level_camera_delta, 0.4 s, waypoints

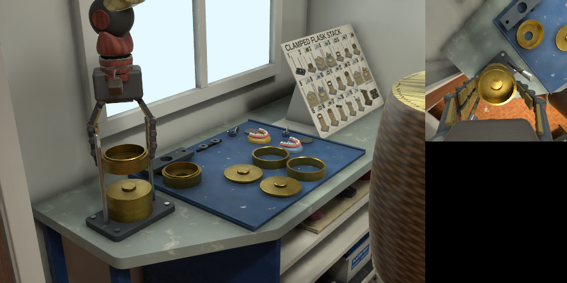R -191 415 946, 0 100 0, 99 0 17, 93. Base. Camera 568, -1 38 92, 100 3 0

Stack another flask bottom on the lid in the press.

R500533500500500500490 B500500500
